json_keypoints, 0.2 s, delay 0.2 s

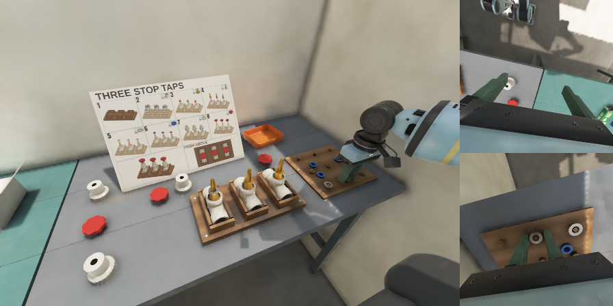R 457 -530 829, 0 0 -100, 1 100 0, 31. L 349 260 995, 0 0 -100, 0 100 0, 110. Base. Camera 217 -32 1248, 73 -29 -62, -37 -93 0
{"right": {"points": [456.1, -529.8, 948.8, 456.1, -555.3, 828.7, 456.9, -503.9, 828.8]}, "left": {"points": [348.8, 260.2, 1115.3, 348.8, 325.2, 995.3, 348.8, 195.2, 995.3]}, "base": [0.0, 0.0, 0.000]}

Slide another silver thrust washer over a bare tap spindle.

{"right": {"points": [456.0, -528.7, 955.8, 456.3, -538.5, 835.7, 456.6, -518.5, 835.8]}, "base": [0.2, -0.2, 0.000]}
